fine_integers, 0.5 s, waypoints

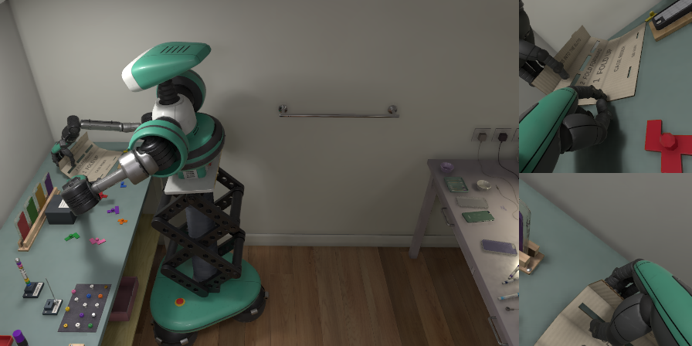R 588 -162 66, -12 -3 -99, 99 -2 -12, 37, tips 15 21 124, 21 72 126, 4 73 125, -13 73 122, -28 75 109. L 485 -59 -8, 9 -25 -96, -35 90 -27, 0, tips 33 -78 94, 29 -110 122, 5 -40 64, -10 -37 59, -22 -37 54. Base. Camera -362 1464 1322, 4 -79 -61, -100 -5 0
58840,-16200,6628,-21892,-21530,1622,3655,1471,2079,12433,2127,7180,12551,405,7288,12504,-1270,7265,12195,-2793,7488,10931,48527,-5932,-760,-5734,30145,-4088,0,3287,-7780,9440,2878,-10952,12155,516,-4037,6415,-986,-3741,5852,-2157,-3749,5443,0,0,0

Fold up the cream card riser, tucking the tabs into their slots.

59291,-16988,5954,-23092,-23924,-1531,2912,1524,2587,12383,2127,6813,12502,404,7027,12505,-1271,7014,12197,-2788,7190,10910,48769,-5610,-2022,-5841,30280,-3394,0,3286,-7790,9496,2485,-9783,12453,518,-3990,6442,-991,-3747,5822,-2160,-3667,5519,-28,2,-1
